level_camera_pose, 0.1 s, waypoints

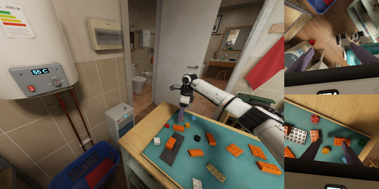R 259 434 494, -1 100 -2, 44 2 90, 73. L -330 176 -37, 0 100 0, 94 0 34, 128. Base. Head -20 29. Camera 500, 0 48 88, 100 0 0
R565608373499600498544502590073 L418544241500600500594500534128 B500500500 E500500

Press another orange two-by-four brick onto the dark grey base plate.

R571612383500600500540500592073 B499500500 E505500
